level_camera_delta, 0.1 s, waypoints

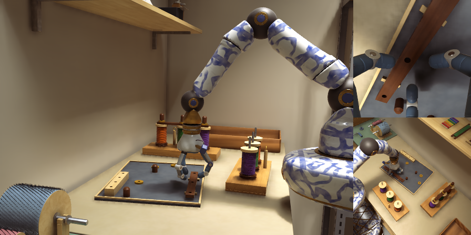R 54 366 1148, 0 100 1, -99 0 12, 51, tips 0 -33 135, 29 16 134, -29 17 134. Base. Camera 1189, 0 14 99, 100 -2 0

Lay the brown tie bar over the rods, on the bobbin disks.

R500511499500500500501t500500501i500500500m500500500 B501500501
